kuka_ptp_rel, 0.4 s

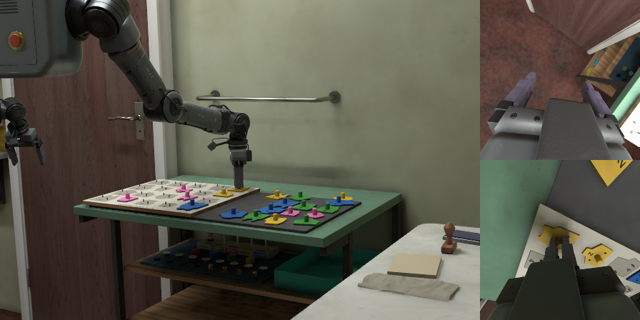R joints 35 6 14 46 16 -81 34, 590 -399 44, 0 0 -100, -91 -42 0, 12. L joints -10 7 16 114 -48 -77 49, 437 330 130, 42 9 -91, 20 -98 0, 94. Torso joints 535. Base. Camera -1615 -1204 503, 93 34 -16, 34 -94 -3

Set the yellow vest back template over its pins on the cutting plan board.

R: PTP_REL {A1 -0.19, A2 -0.02, A3 0.04, A4 0.28, A5 0.02, A6 -0.14, A7 -0.09}
R: GRIP(30.2)
L: PTP_REL {A1 -0.03, A2 -0.04, A3 0.05, A4 0.03, A5 -0.04, A6 -0.01, A7 -0.01}
